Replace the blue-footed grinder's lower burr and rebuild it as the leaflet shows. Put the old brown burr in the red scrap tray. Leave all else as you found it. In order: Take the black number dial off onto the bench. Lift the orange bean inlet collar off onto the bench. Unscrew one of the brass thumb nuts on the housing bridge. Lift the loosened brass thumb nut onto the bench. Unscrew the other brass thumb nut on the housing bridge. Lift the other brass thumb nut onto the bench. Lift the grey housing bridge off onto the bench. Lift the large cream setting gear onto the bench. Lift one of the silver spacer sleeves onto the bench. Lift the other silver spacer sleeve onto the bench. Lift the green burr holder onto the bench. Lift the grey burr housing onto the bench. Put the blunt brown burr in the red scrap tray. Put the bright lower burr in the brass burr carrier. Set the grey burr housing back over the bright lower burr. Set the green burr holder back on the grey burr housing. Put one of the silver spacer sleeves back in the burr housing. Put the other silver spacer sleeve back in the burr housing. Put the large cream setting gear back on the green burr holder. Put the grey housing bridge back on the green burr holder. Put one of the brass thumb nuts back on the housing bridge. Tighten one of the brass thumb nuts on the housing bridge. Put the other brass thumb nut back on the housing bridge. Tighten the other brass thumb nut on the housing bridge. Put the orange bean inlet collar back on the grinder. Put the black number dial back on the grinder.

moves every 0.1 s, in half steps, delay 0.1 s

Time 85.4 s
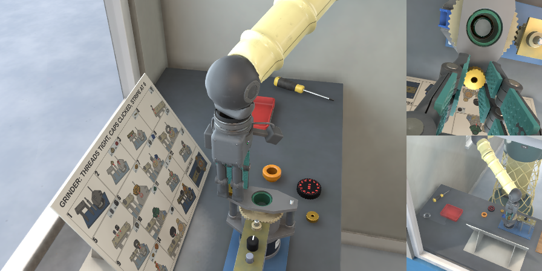C539 R504647394500600499484499401023e590551469

R500502502500408500500e498524514
R500502502500446500500
hold
hold
R500502502500502500514
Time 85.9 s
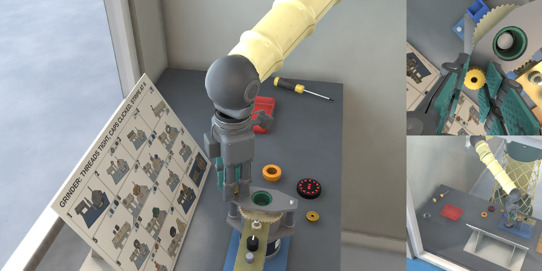C539 R504647395500600499528500404023e590554471

hold
hold
hold
hold
hold
hold
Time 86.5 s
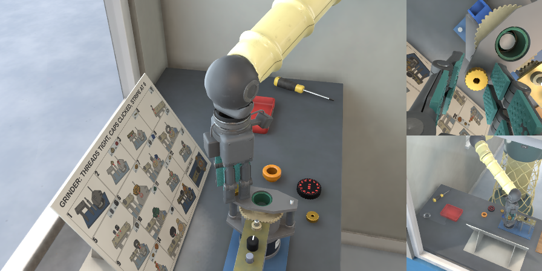C539 R504647395500600499527499404037e590554471

R501500496500532500500
R500500498500574500500e500484488
R500498500500598500500
R502498498500604500500e502476486
R500498498500604500500
